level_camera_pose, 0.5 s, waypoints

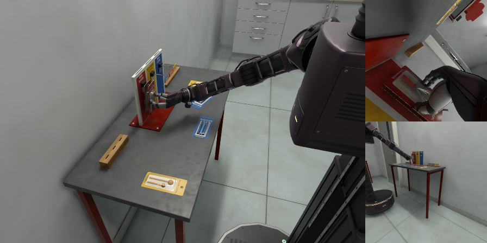R -127 552 850, -96 -8 27, -27 0 -96, 42, tips 12 12 104, 20 67 105, 5 66 106, -8 35 47, -18 35 43. Base. Camera 1459, -1 62 78, 100 1 0
R468638462404492527473500404042t500500500i500500500m500500500r500500500l500500500 B500500500

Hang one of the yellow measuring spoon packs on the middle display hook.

R471638462404492527473500404050t501496500i500504500m500504500r500499505l500499504
